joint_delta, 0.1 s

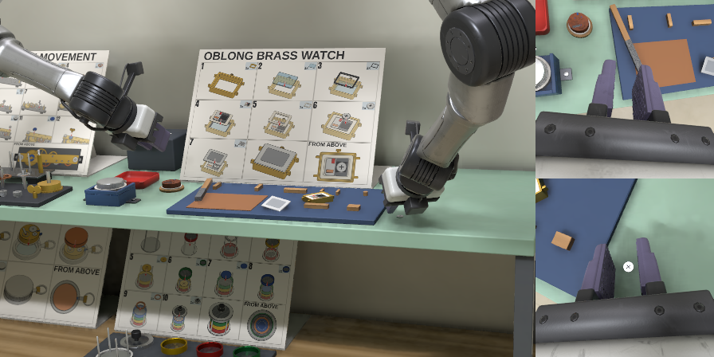R joints -34 37 -23 99 50 1 147, 227 -264 881, 70 40 -59, 50 -87 0, 26. L joints 16 53 -108 126 124 76 103, 180 184 993, 79 -21 -58, -26 -97 -1, 22. Torso joints 612. Base. Camera -1285 -562 1331, 91 33 -25, 33 -94 -5

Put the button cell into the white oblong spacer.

R516500483481503510501500 B500500500
